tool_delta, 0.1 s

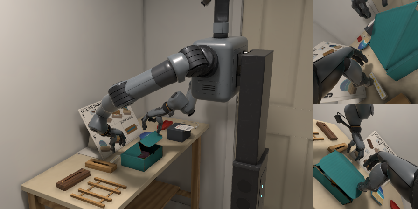R -38 587 1503, -18 97 15, -93 -22 30, 56, tips 17 11 124, 27 83 125, 6 83 124, -13 40 67. L -219 683 1496, 4 98 19, -51 18 -84, 56, tips 17 -10 124, 27 -83 125, 6 -83 125, -13 -40 67. Base. Camera 762, -1 29 96, 100 2 0

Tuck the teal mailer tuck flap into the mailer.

R509492505500500501501t500501501i500500500m500500500r500500500 L499499500500500500499t500500500i500500500m500500500r500500500 B500500500
